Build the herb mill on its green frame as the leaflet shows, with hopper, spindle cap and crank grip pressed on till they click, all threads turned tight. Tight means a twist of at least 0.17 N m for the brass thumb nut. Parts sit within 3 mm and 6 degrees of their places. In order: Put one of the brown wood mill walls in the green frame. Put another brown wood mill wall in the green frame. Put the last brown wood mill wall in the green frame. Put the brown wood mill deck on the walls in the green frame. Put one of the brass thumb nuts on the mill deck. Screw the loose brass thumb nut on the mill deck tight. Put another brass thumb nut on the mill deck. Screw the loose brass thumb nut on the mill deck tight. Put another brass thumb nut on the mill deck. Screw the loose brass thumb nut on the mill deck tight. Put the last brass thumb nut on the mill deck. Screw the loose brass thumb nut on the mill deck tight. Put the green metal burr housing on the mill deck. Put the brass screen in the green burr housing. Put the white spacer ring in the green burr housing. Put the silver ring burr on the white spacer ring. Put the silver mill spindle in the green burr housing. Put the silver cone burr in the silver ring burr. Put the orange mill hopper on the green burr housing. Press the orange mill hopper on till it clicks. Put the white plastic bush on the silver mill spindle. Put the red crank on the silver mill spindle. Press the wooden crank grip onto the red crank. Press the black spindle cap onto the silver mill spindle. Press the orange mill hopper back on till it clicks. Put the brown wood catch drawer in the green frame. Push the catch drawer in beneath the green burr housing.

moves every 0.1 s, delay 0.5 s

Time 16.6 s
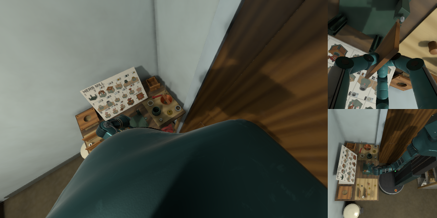C563 R429680315478592531418499443003t500485652i506504649m494504649e481639251

R500501501497500499500i491481489m507482491
R499501501498500499500i491481489m507482491
R499501502499500499500i491481489m507482491
R500502502i491481489m507482491
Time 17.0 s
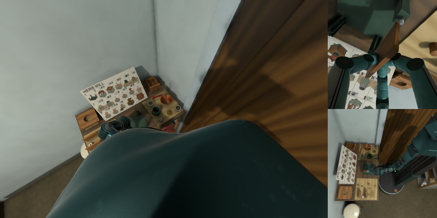C563 R429682314477592533418499443003t500485652i506504649m494504649e483640250

Ri491481489m507482491
R500501500i491481489m507482491
R499500499i491481489m507482491
R498500499i491481489m507482491
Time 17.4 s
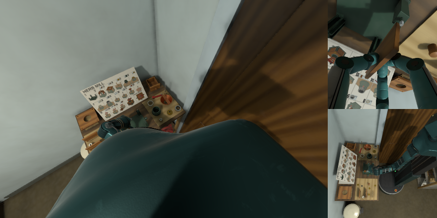C563 R429682314479593530418499443003t500485652i506504649m494504649e482640251

R498501499i491481489m507482491
Ri491481489m507482491
R500501500i491481490m507482491
R500502500i491481490m508482491
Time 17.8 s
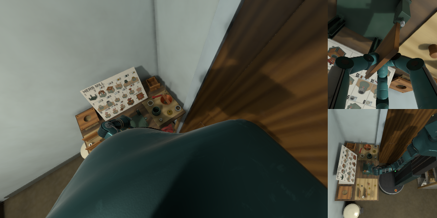C563 R429683315479593530418500443003t500485652i506504649m494504649e481639251

R501503500i491481490m508482491
Ri491481490m508482491
Rt500527484i477486480m523487480
hold
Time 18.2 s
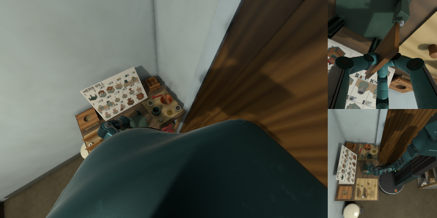C563 R429683314479593530418500443003t500486652i506504649m494504649e481639251

hold
hold
hold
hold
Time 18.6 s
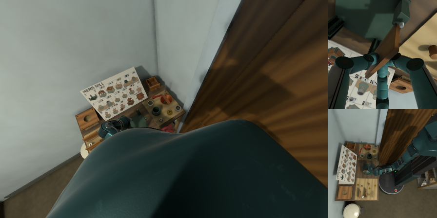C563 R429684315479593530418500443003t500485652i506504649m494504649e481639251

hold
R500508499
R500516499499500500500
R500522499499500499500
R501522499
R501522499
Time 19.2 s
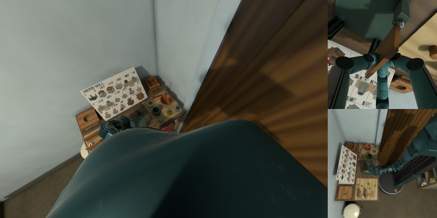C563 R429684315479593530418500443003t500485652i506503649m494503649e481640251

R501521499
R501517499t500528483i478487481m522487482
R501511499
R501506499
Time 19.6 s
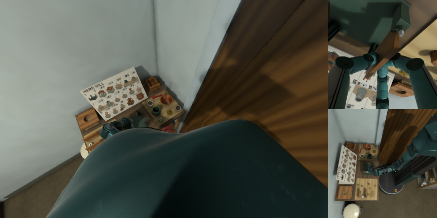C563 R429691314480594529418500443003t500485652i506503649m494503648e481639251

R501502499500499499500
hold
hold
Rt500522488i483489487m517490487
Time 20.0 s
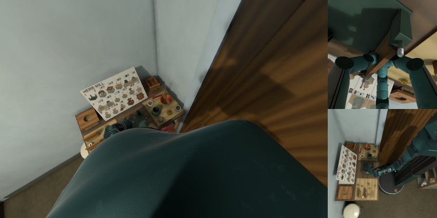C563 R429698314480593529418500443003t500485652i506503649m494503648e482639251

Rt500508496i494496496m506496496
Rt500499500i501500500m499500500
Rt500499500i501501500
Rt500499500i501501500m499501500
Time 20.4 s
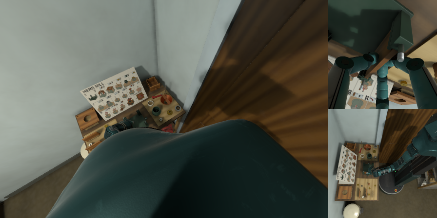C563 R429699314480594529418500442003t500485652i506503649m494503649e482639251

Rt500499500i502501500m498501500
Rt500495499i506504500m494504500
Rt500493499i511506502m489506502
Rt500496500i510506503
Rt500499500m494504502
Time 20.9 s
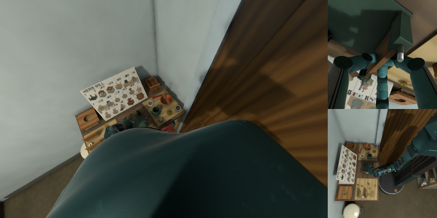C563 R429699314480594529418501442007t500482653i508504649m492504649e482640251

Rm497502502
hold
hold
hold
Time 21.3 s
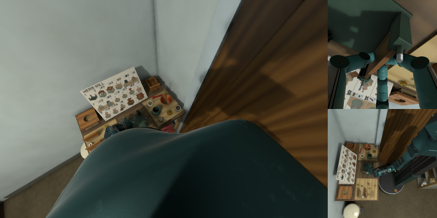C563 R430699314480594529418501442023t500476652i515509650m485509650e481640251

R500489500t500497500i503502500m497502500
R499478499
R492469495499498500500t500498500
R482468490497496499500
R469477483495492498500
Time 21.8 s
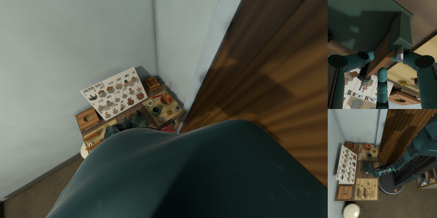C563 R430699314480594529418501442030t500476652i520511652m480512652e482640251

R459489477494489497500
R454496474493487497500
R453496474493487498500
R454496473492487498500
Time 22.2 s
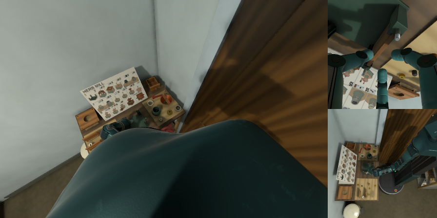C563 R427690313480594528419500441036t500474652i522513652m477513652e481640251

R454496473493488498500
R454496473493487498500
R454496474493487498500
R454496475493488498500
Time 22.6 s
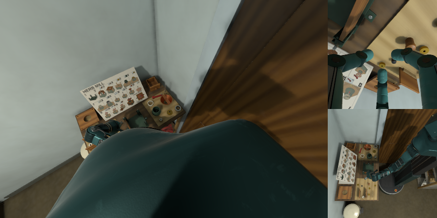C563 R411685303480597517429498429036t500474652i523513652m477513653e472637254

R456497475493488498500
R462501478494490498500
R471505483495492499500
R483509490497495500500
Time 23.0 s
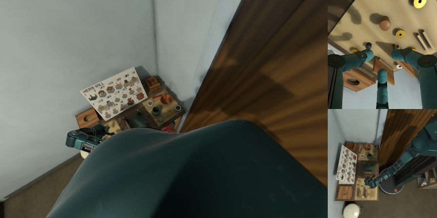C563 R392684292482598504443492418036t500474652i523513652m477513653e457632255

R493511496
R499508499
R500503500500500500500
hold
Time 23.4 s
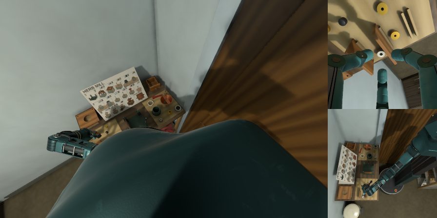C563 R376683282486599492456487411036t500474652i523513652m477513653e442623256

hold
hold
hold
hold
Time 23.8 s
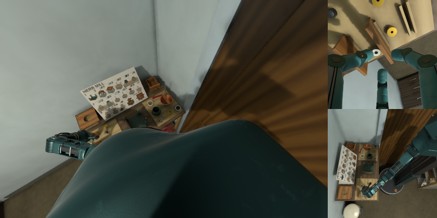C563 R372687280486598490459485410036t500474652i523513652m477513653e437619256

R500500501
hold
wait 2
R500509501
R501518502
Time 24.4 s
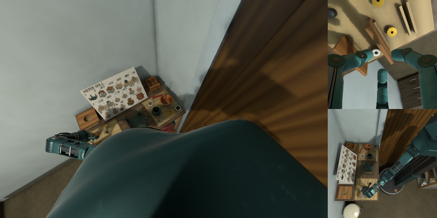C563 R372687280486599490459485410036t500474652i523513652m477513653e437619256

R501523502
R500522501
R500519500
R500515500
R500509500
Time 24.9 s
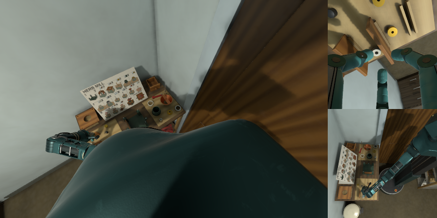C563 R372689280486599490459485410036t500474652i523513652m477513653e436618256

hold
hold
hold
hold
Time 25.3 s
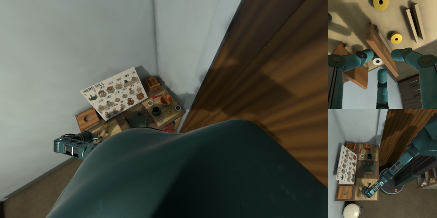C563 R373697281486599490459485410036t500474652i523513652m477513653e434616257

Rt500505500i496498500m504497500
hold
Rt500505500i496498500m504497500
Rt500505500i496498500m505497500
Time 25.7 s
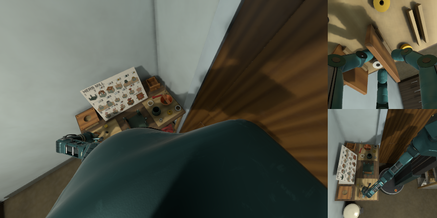C563 R372699281486599490459485410036t500474652i523513652m477513653e433615257

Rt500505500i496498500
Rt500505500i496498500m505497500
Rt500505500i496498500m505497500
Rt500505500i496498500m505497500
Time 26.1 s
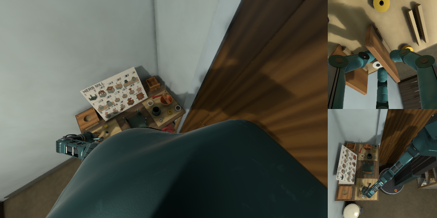C563 R373699281486599490459485410028t500478652i520511652m480511653e433615257

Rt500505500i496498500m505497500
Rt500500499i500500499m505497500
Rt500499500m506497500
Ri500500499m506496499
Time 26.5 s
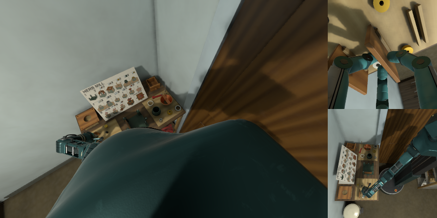C563 R373699281486599490459485410015t500485652i515509652m486508653e433615257

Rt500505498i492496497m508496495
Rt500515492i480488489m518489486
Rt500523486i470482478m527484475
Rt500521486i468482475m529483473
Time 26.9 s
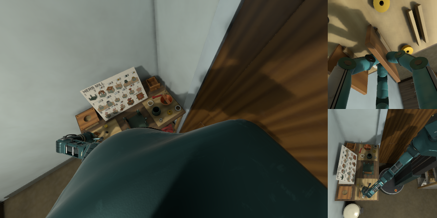C563 R373699281486599490459485410011t500487652i515509653m491505654e433615257

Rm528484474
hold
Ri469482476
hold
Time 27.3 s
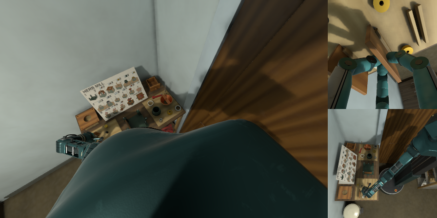C563 R373699281486599490459485410003t500492650i514508652m495503652e433615257

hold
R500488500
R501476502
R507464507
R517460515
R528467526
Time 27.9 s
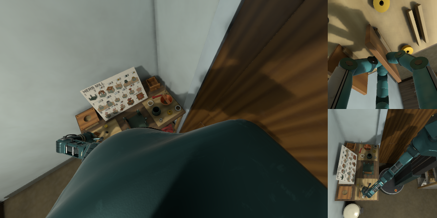C563 R373699281486599490459485410002t500494649i513508652m495503651e433615257

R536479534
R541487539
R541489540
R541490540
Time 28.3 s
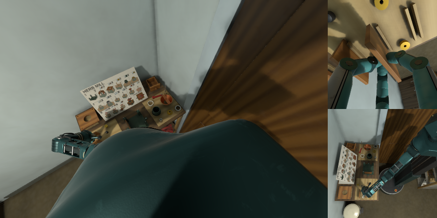C563 R373691282486599490459485410002t500494649i513508652m495503651e438619257

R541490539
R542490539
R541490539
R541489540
